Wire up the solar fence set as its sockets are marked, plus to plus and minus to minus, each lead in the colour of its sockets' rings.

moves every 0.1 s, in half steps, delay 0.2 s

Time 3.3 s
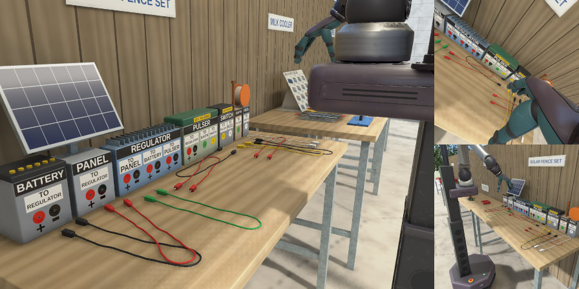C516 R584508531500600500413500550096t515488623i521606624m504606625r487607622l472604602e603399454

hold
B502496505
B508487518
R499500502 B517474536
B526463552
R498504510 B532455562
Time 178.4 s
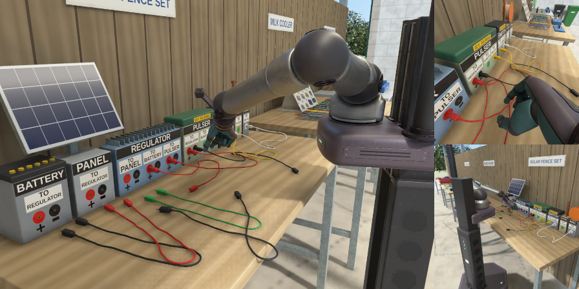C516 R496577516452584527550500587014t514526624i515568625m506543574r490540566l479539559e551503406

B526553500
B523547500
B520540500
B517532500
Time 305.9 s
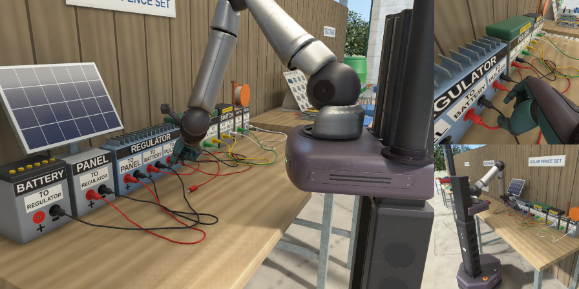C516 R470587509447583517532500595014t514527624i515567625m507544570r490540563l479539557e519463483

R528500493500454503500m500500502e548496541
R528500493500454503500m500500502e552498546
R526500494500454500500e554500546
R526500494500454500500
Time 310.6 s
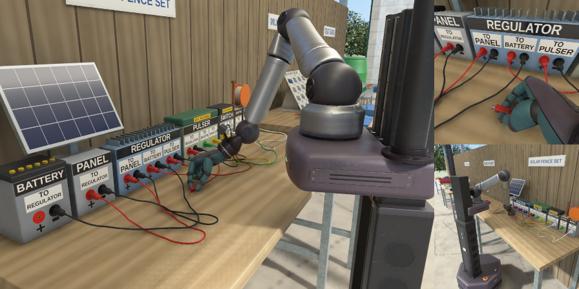C516 R487601493469582452415500553002t516533624i516557625m506544572r491540564l479539558e563482520

R499470496t502519493m500500497l500500498
R494446489500502500500m500500497r499500497l500500498
R487428480500506500500
R475420466500520500500m500500497r500501497l500501498
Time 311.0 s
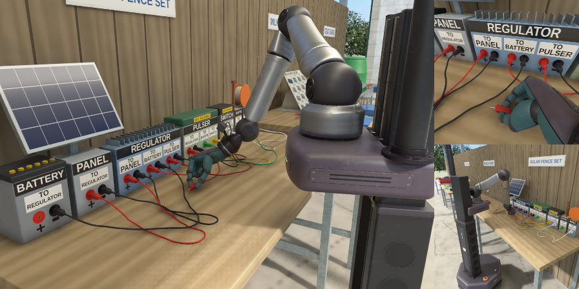C516 R487599493469582452416500554001t514534624i516557625m506544569r491540561l479540555e563480519

R467426455500532500500
R457444442500542500500m500500497r500501498l500501498
R451462435500546500500
R446480428500548500500
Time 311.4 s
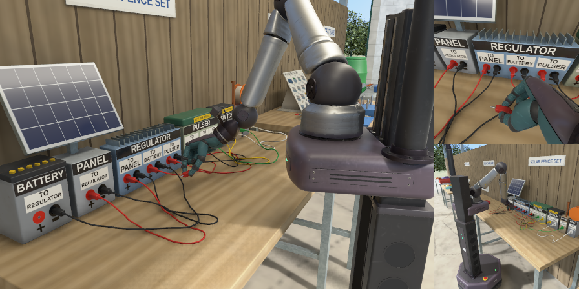C516 R483587489465582454421500561001t514534624i516557625m507544566r490541558l479540553e558467510

R444492427500548500500m500501498r500501499l500501499
R444498427502548499500
R445500424502548499500
R443500422500548500500t504519493r499502499
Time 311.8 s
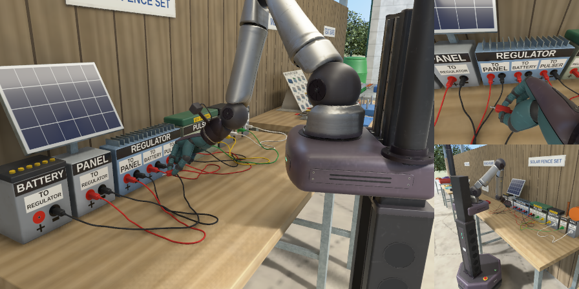C516 R472582476452581467443500582002t514534624i516557625m507545563r490542556l478542552e536459494

R443500422500548500500
R442500424500548500500e423522416
R442500424500548500500e429528421
R443500422499548498500e434534427
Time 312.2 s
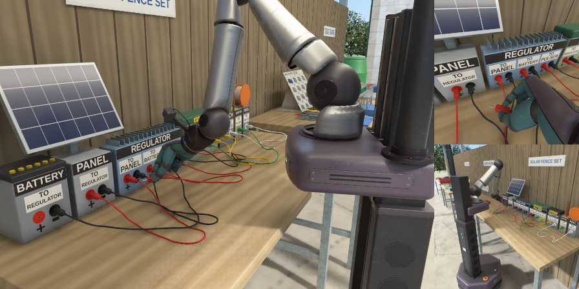C516 R463582465446582479464500593002t515534624i516557625m507545562r490543556l478542551e518461478

R443500422499548498500e437540430
R442500424499548498500e439546433
R442500424500548500500e442552436
R440498425500546500500
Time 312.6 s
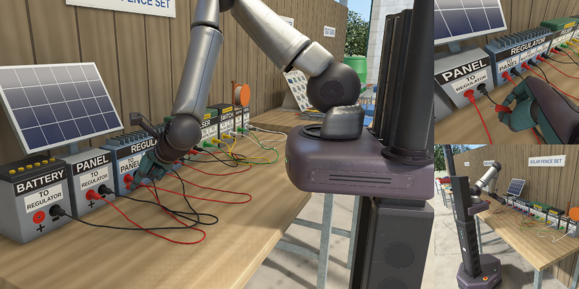C516 R451582451442582497495500600002t515534624i516557625m507545562r490543556l478542551e507466465

R440498425500546500500
R439500423500546500500
R439500423500546500500
R439500423500546500500
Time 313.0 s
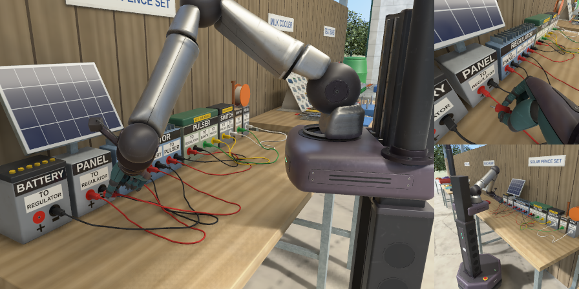C516 R441582440444582511519500598002t515534624i516557625m507545562r490543556l478542551e497475454

R438500424498544501500
R428506422498532501500
R420514425
R423532451
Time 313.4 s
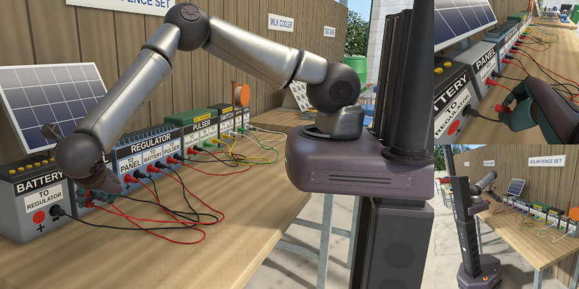C516 R429583426450582528548500588002t515534624i516557625m507545562r490543556l478542551e490488441

R434544484
R449540510
R462524520
R478508515
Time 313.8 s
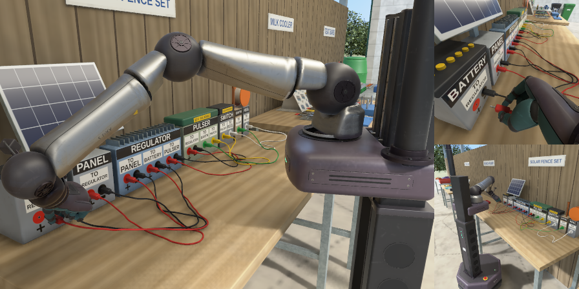C516 R417589418452582530552500585002t515534624i516557625m507545562r490543556l478542551e486503429

hold
hold
hold
hold
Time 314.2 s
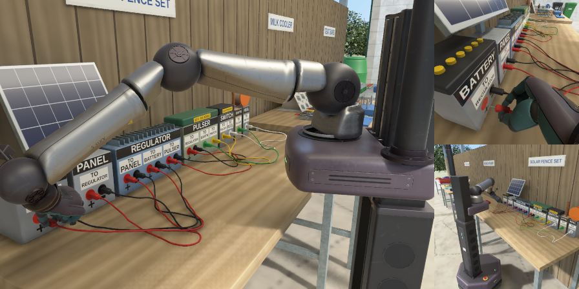C516 R413591420451582530552500586002t515534624i516557625m507545562r490543556l478542551e485508428

hold
hold
R502496503
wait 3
R495496504496506495500
R489496509495512491500
R486496511
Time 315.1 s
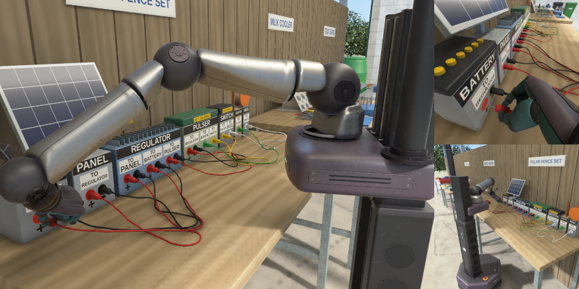C516 R413591420451582529552500586002t515534624i516557625m507545562r490543556l478542551e485507428

R487498510
R489496509
R492498509
R495498507
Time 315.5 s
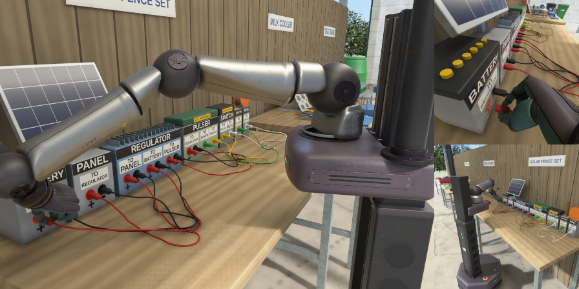C516 R410590421456584530556500583002t515534624i516557625m507545562r490543556l478542551e485511427

hold
hold
R497498505t503522491i504477490
R492498506t504526489i505474488
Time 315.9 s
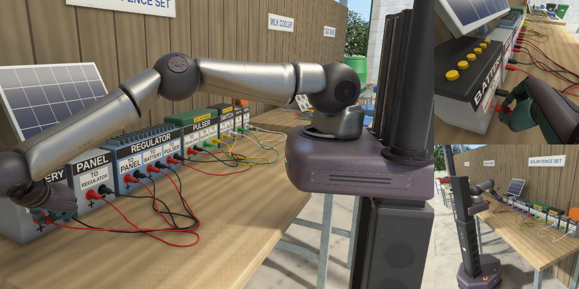C516 R409590422456584530556500583002t515534624i516557625m507545562r490543556l478542551e485512426

R489496509t504526489i505473487
R485496510
R483498511
R482498512
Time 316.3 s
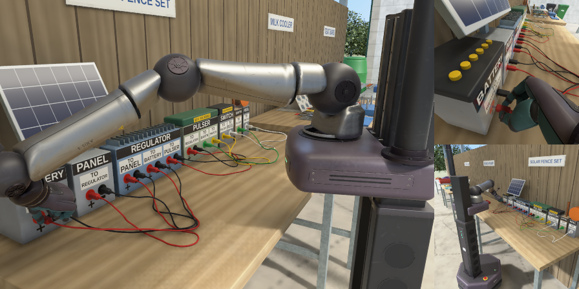C516 R408590422456584530556500583001t515535624i516558625m507545562r490543556l478542551e485513426

R482498512
R479496512
R483498511500500503500
Rt509524490
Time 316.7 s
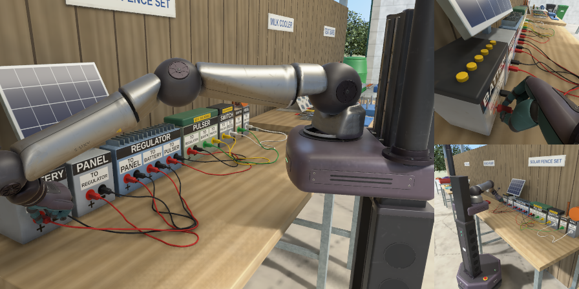C516 R407590423457585530556499583001t512536623i516558626m507545562r490543556l478542551e485516425

R491498507
hold
hold
R498496504t508518493i504478491
R504494502t503506499i501492498
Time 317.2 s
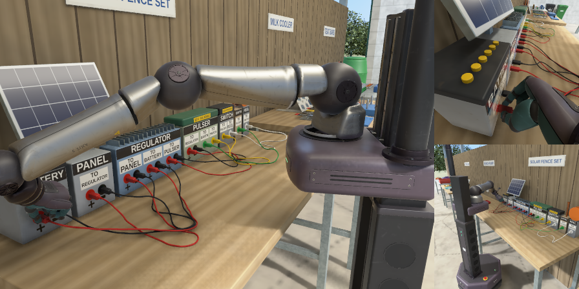C516 R405590424457585530557499582000t511537623i516559626m507545562r490543556l478542551e485517424

R509494498t500499500i500501500
R513492497t500497500i500503500
R513490494t500496499i499505499
R513486494t502483500i499517499m500499505r500498504l501498503
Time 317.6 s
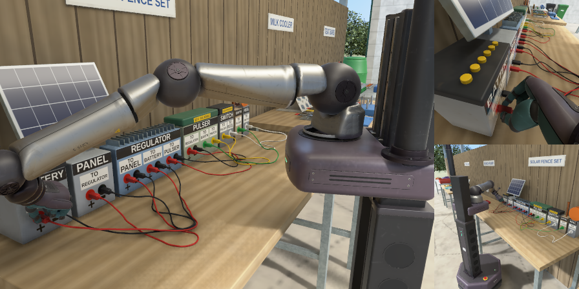C516 R406590424456585530556500583002t511535623i516559626m507545562r490543556l478542551e485515425

R516482495t503475501i499524499m500499504l500499503
R519474492t503480501i500519500m500499508r500498507l501498505
R535454483m500500506r500500504l500500503
R553438473i500505500m500500506r500500504l500500503
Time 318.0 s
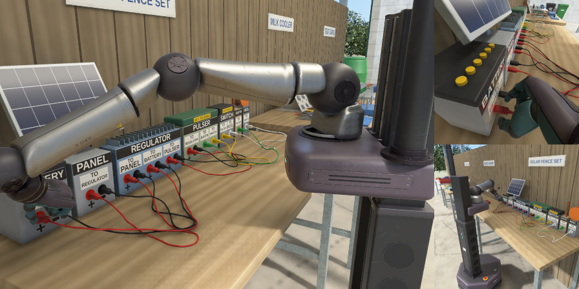C516 R407588423456584530556500583026t513519624i515576625m507544566r490541559l478541554e485512426

R570428462t501499500i500501500l500500502
R582430455r500500502
R588436453i500499500r500500502l501500501
R590440452l501500501
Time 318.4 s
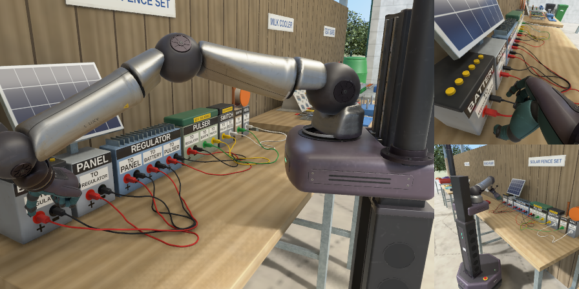C516 R415579418455584530556500583041t514508624i515586625m507544573r490541564l478540558e486501429

R583448457r500499501
R571454461l500499501
R553466473
R536476481
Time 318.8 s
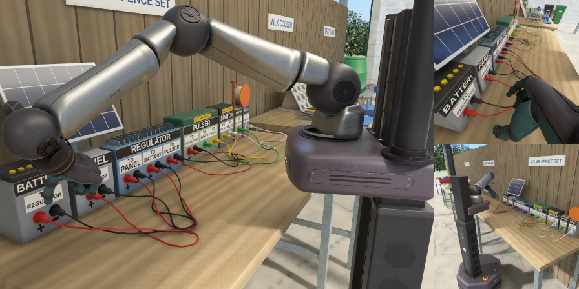C516 R429569410455584530556500583041t515508624i515585625m507544574r490541566l479540559e490489430

R521486491
hold
hold
hold
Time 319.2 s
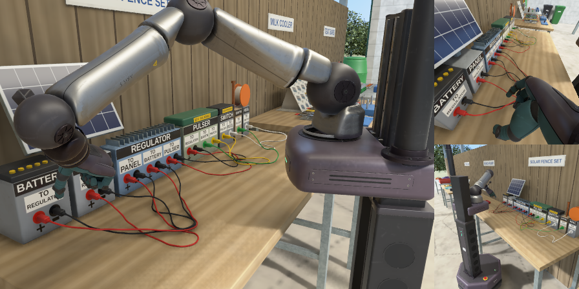C516 R437564406455584530556500583041t515508624i515585625m507544574r490540566l478539560e492484430

hold
hold
hold
hold
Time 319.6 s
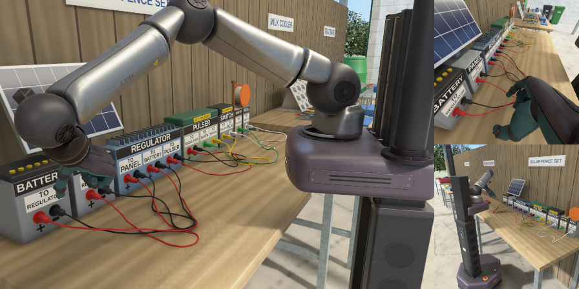C516 R437564406456584530556500583041t515508624i515585625m507544574r490540566l478539560e492484430

hold
hold
hold
hold
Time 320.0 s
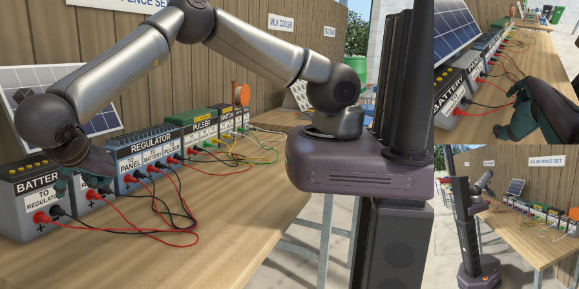C516 R437564406456584530556500583041t515508624i515585625m507544574r490540566l478539560e492484430

done
